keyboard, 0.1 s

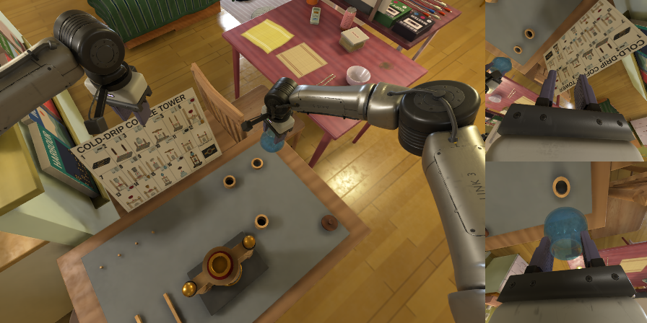R 102 654 434, -1 100 1, -56 -1 83, 47. L -236 421 330, 0 100 0, -97 0 26, 33. Base. Head -15 63. Camera 838, 0 89 45, 100 0 0

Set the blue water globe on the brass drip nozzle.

R> a13 r16 s18 q1 x7
